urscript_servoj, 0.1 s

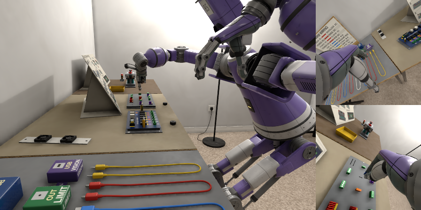R joints 141 60 -110 92 -118 109 -56, 530 -454 74, 0 -12 -99, -13 -98 12, 0, tips 15 39 125, 16 54 126, 6 44 65, -10 42 57. L joints 148 97 -62 127 100 -100 31, 348 367 260, 0 0 -100, -100 0 0, 96, tips 15 12 123, 21 -106 124, 4 -106 125, -13 -107 122. Torso joints 281. Base. Camera 567 865 317, -11 -96 -26, -99 11 1
servoj([2.4558, 1.0397, -1.9215, 1.6103, -2.0625, 1.9067, -0.9707]) # right
rq_move(255) # right
set_thumb([0.015, 0.039, 0.125]) # right
set_index([0.016, 0.054, 0.126]) # right
set_middle([0.006, 0.044, 0.065]) # right
set_ring([-0.010, 0.042, 0.057]) # right
servoj([2.5839, 1.6953, -1.0747, 2.2213, 1.7478, -1.7484, 0.5472]) # left
rq_move(0) # left
set_thumb([0.015, 0.012, 0.123]) # left
set_index([0.021, -0.106, 0.124]) # left
set_middle([0.004, -0.106, 0.125]) # left
set_ring([-0.013, -0.107, 0.122]) # left
set_torso([0.281])
set_base([0.000, 0.000, 0.0000])

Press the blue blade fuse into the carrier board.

servoj([2.5371, 0.9425, -1.9678, 1.6267, -1.9557, 1.9637, -0.8942]) # right
rq_move(254) # right
set_thumb([0.016, 0.050, 0.121]) # right
set_index([0.018, 0.043, 0.122]) # right
set_middle([0.006, 0.045, 0.063]) # right
set_ring([-0.010, 0.042, 0.056]) # right
servoj([2.5817, 1.6975, -1.0771, 2.2227, 1.7463, -1.7452, 0.5461]) # left
